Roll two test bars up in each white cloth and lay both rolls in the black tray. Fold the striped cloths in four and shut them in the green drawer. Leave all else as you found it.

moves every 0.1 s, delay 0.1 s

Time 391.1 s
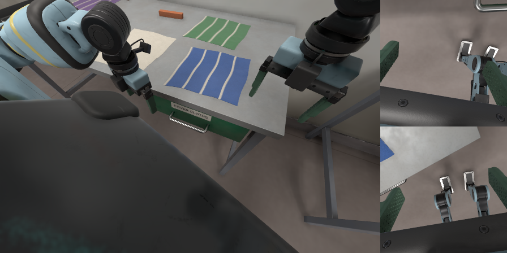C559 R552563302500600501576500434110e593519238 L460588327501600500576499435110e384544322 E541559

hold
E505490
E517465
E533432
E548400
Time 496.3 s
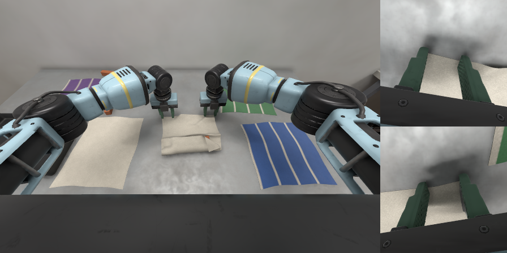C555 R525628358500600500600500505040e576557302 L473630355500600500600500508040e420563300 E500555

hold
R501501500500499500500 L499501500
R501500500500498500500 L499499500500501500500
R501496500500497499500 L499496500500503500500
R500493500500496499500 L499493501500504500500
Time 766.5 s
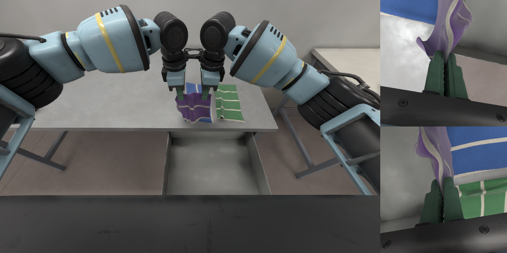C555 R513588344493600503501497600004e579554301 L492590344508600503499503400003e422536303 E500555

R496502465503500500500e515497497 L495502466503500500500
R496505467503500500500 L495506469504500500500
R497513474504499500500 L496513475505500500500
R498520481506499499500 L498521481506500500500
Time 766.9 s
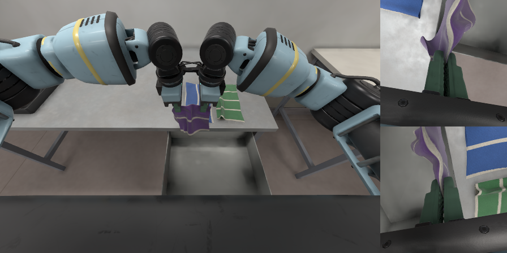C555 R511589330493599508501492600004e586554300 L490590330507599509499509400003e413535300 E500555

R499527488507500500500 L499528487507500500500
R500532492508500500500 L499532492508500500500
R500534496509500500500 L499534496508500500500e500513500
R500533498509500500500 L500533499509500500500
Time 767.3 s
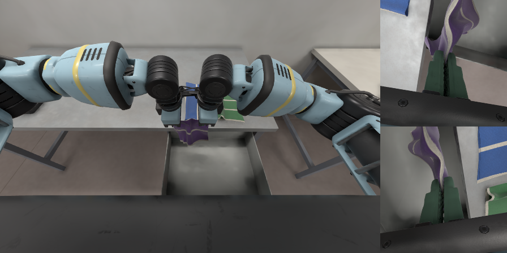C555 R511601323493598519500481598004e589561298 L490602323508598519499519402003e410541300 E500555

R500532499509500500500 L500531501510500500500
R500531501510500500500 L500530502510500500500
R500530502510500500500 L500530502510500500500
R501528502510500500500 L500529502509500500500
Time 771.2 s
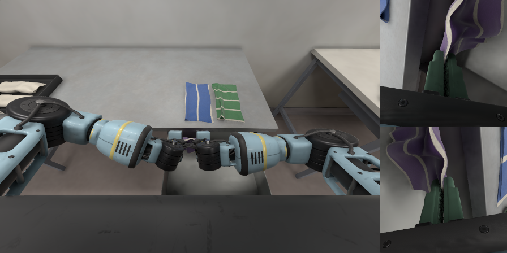C555 R511635325493574567500433574004e591582288 L489635325507574567499567426003e414564298 E500555

R500525457498500500500 L500526458497500500500e507523494
R500527462495500500500 L500527463495500500500e507519495
R501522473494500499500 L499522474494500501500
R500515484495500499500 L499515484495500501500
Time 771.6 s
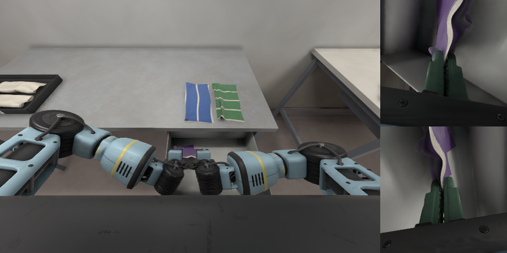C555 R511646309493577563500437578004e590590283 L489647309508577563499563422003e417573296 E500555

R500507493497500500500 L500507493
R500503497
L500500500
hold
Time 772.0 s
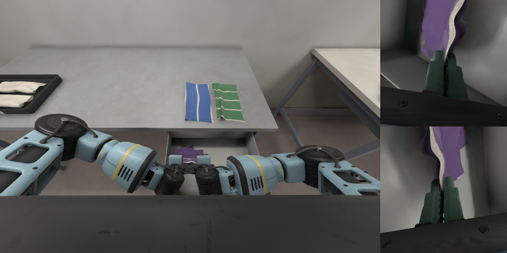C555 R510648306493580560500440580004e590593281 L489649306507579560499560420003e417575294 E500555

hold
R501502499499500500500 L500502499499500500500
R501504497498500500500 L500504497497500500500
R501504496497500500500 L500505496497499500500
R501504496 L500505496498499500500
R501505496498501500500 L500505496498500500500
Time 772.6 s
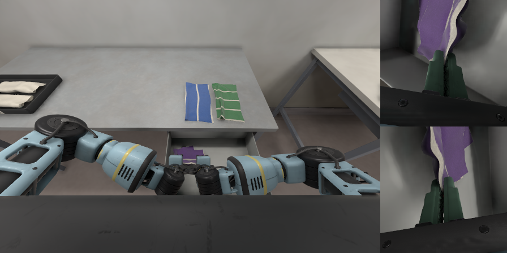C555 R511650305493581558500442581004e590593281 L489651305507581558499558418003e417576294 E500555

R501505495497501500500 L500505496497500500500
R501504495497500500500 L500505496497500500500
R501504496497500500500 L500505496497500500500
R501505496497500500500 L500505496497500500500
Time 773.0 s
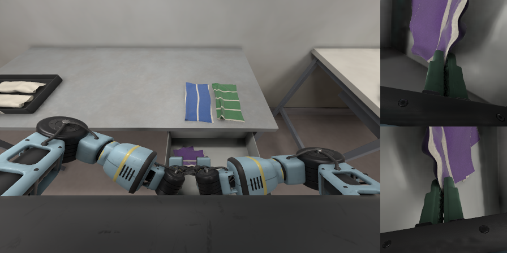C555 R511652303493583555501445584004e591594280 L490653303507584554499555416003e417577294 E500555

R501505496 L500504496497500500500
R501505495498500499500 L500505495
R501504495497500499500e499498501 L500505495498499500500
R500504496497500500500e500498501 L500505496497499500500
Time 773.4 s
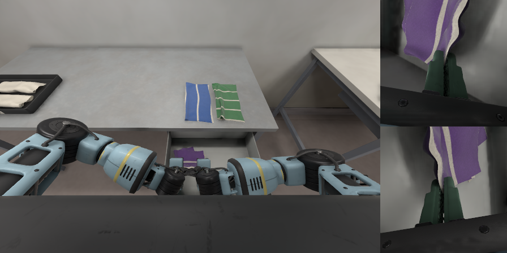C555 R511654301494585552500448585004e591595279 L490655301508586551499551414003e417578293 E500555

R500504497497500500500 L500504497497500500500
R501503497 L500503498
hold
hold
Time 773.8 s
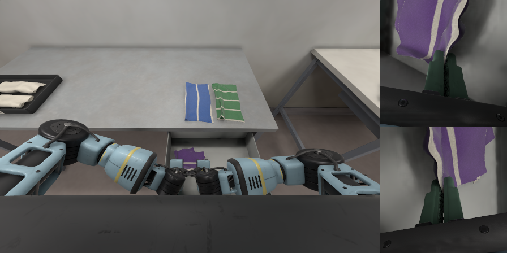C555 R511656299494587548500451587004e591594279 L490657299508587548500548412003e417579293 E500555

hold
R500500500500500500522 L499500500500500500523
hold
L500500500
R500500500
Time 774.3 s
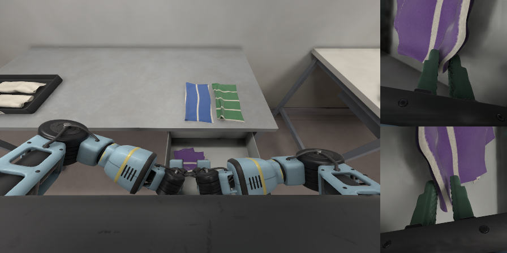C555 R511656299494587549500451587025e591594279 L490657299508587548500548412021e417579293 E500555

hold
hold
R500498499 L500498499
R500496497 L500496497
R500492495 L500492495
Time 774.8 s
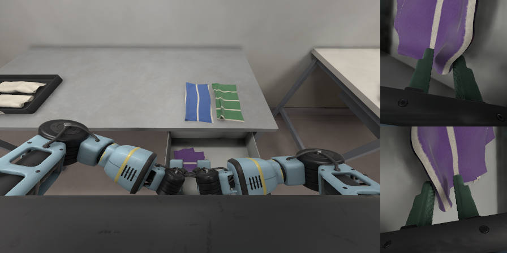C555 R511655299494587548500451587026e591594279 L490656299508587548500548412026e417579293 E500555

R500489494 L500489494500500501500
R500488493 L500487493e502494504
R500487492500500500503 L500487492e502494504
R500485493499500500500 L500486492499500500500
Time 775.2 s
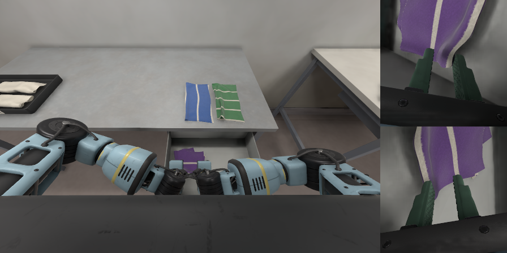C555 R511651297493587549500451587026e591594279 L490652297507587548499548412026e417577294 E500555

R500484495498500500505 L500483494498500500507
R502481498495500500500 L500480499496500500500
R503477503493500500508 L499478503493500500514
R504475506491500500500e505482510 L499475506491500500500
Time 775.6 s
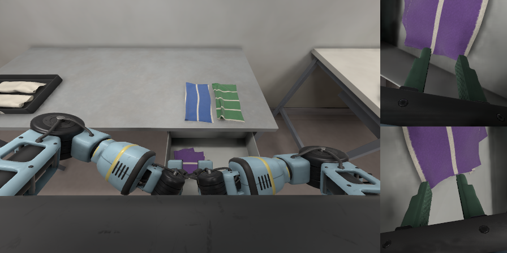C555 R512643294493589545500455589033e592592281 L490644294507589545500545411033e416574295 E500555

R503474507490500500506e505481511 L499474507490500501506
R504475508490501500500e505483510 L500475507490500501500
R504477507491501500503 L500477507491500500503
R503482506494500500500 L500482505493500500500
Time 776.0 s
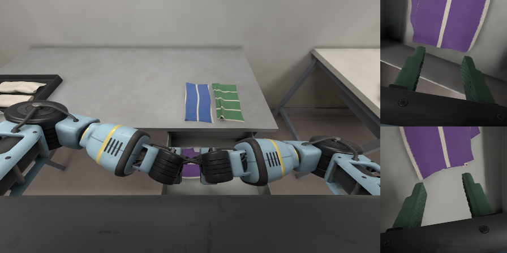C555 R513633297493594532501468595047e594585285 L489634297506594532499532405047e413564297 E500555

R501489503496500500500 L499489503496500500500
R500495502498500500500 L500495501
hold
R500500500
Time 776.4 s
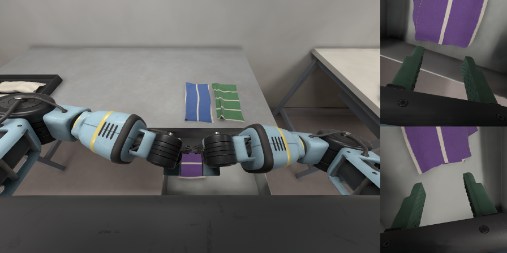C555 R514627299493596526501474597050e595581287 L489628299507596526499526403050e411560298 E500555

hold
L500500501499500500503
R501497503499500500500 L500497504
R501493508498500500507 L499493508498500500504
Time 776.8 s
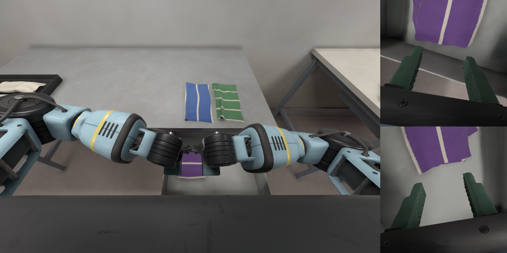C555 R514627299493596526501474597050e595581287 L489628299507597525499525403053e411560298 E500555

R501486515496500500500 L499486514496499500500e496484502
R501480520494500500509 L498481520494500500508e495481502
R502475526493500500500 L498476526493500500500
R502473530492500500504 L498474530492500500504
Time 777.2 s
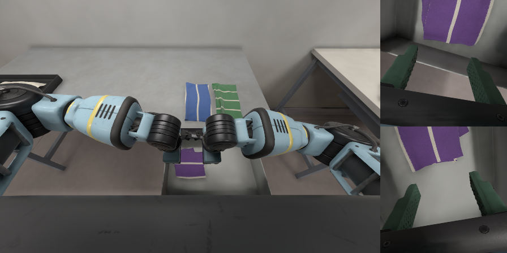C555 R515620306493598519501481598065e595577289 L489621306507598519499519402065e409555298 E500555

R502476534493500500500 L498475534492500500500
R501482537494500500500 L498481536493500500500
R501488540495500499500 L499488539495500500500
R501493542497500499500 L499493542496500500500
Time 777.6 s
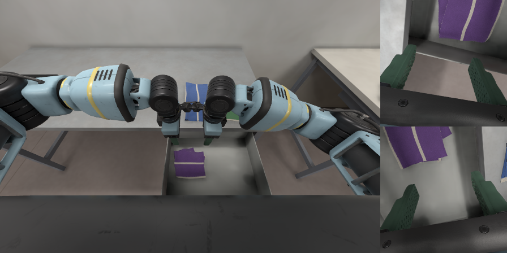C555 R516610321493599508501492600069e593570293 L488611321507599508500508400069e409549299 E500555

R500497544498500500500 L499497543497500501500
R500498545498500500500 L499499543498500501500e520497506
R500498545498500499500 L499499544498500500500e522497506
R500499544498500499500 L499498544498500500500e525499506
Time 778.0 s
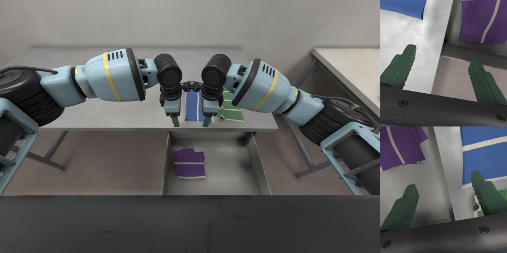C555 R516609340494600503500497600069e585566297 L487610340506600503499503400069e416548301 E500555

R500500540 L499499539e527500506
R500499534499500500500 L500499533499500501500
R500498524 L500499524
R500500514 L500501515500499500500
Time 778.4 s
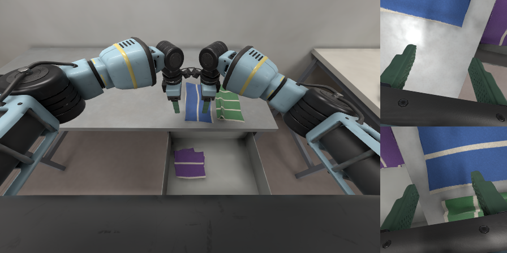C555 R516609356494600499500501600069e574561301 L487610356505600500499500400069e427548303 E500555

R500500507 L500500507
hold
hold
hold
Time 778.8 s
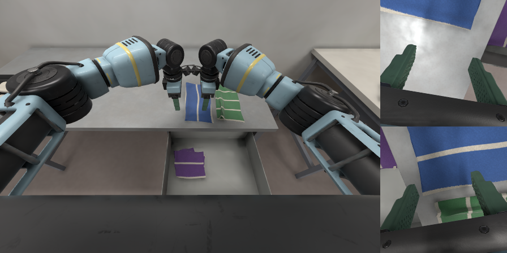C555 R516609359494600500500500600069e571560302 L487610359505600500500500400069e431548304 E500555

B501500500
B509496500
B522490500
B535484501
B542481501
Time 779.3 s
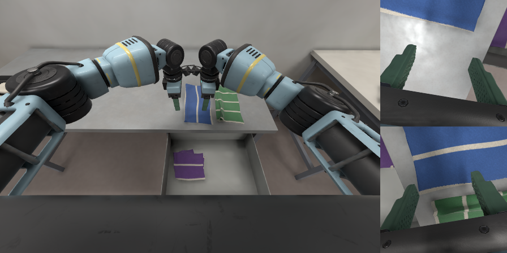C554 R516608359495600501500499600069e572560303 L487609360506600501500501400069e432549305 E500555

B540482501
B530486500
B515493500
hold
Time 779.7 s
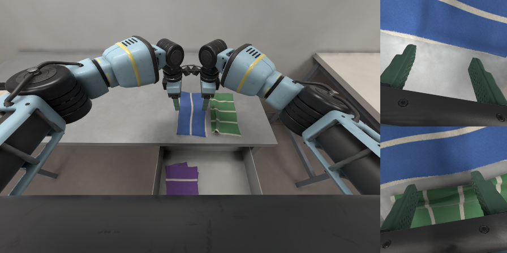C555 R516609358494600500500500600069e570560300 L487610359505600500500500400069e430548302 E500555

hold
hold
hold
hold
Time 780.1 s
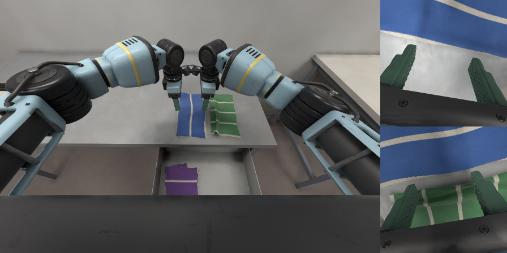C555 R516608359495600500500500600069e571560302 L487610359505600500500500400069e431548304 E500555

hold
hold
R499504500500501500500 L501504501500501500500
R499509501500502500500 L502509503500502500500
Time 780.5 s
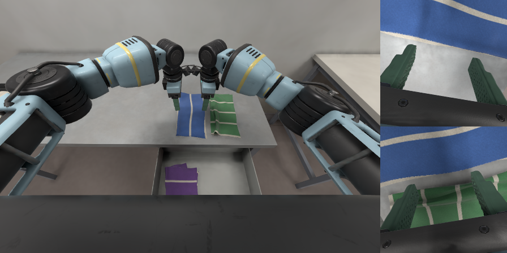C555 R516609359495600500500500600069e571560302 L487610359505600500500500400069e431548304 E500555

R498516502500503499500 L504516505500503501500
R496520503500504499500 L505520506500505501500
R495524502500505499500 L504524505500505501500
R497524502500504499500 L503524505501504501500
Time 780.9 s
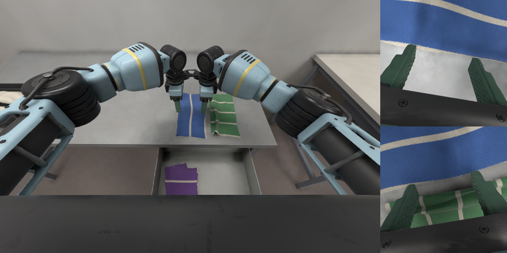C555 R515615360495600500504500600069e568562301 L488616361504600499495500400069e436552304 E500555

R498521501 L503521503
R499517501500501500500 L502516502500501500500
R500511501 L501511501
R500507500 L500507500
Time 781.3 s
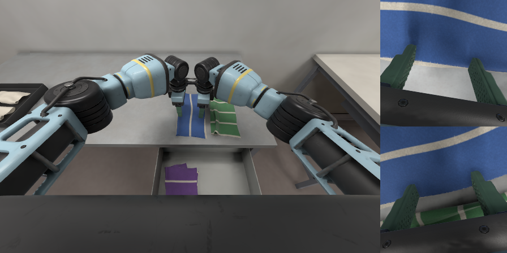C555 R514624360496600500509500600069e565566300 L489625362503600500491500400069e441557303 E500555

hold
hold
R500500500 L500500500
hold
hold
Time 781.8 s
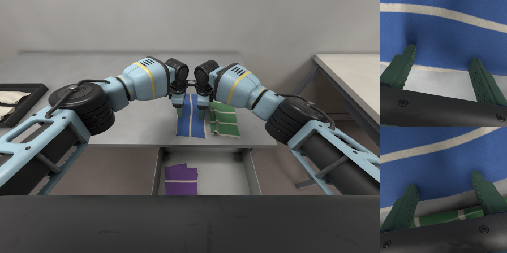C555 R514626360496600500509500600069e564567300 L489627362503600500491500400069e441558303 E500555

R500502500 L500502500
R500503500 L500504500
R500504500 L500505500
R500504500 L500504500
R500505500 L500504500
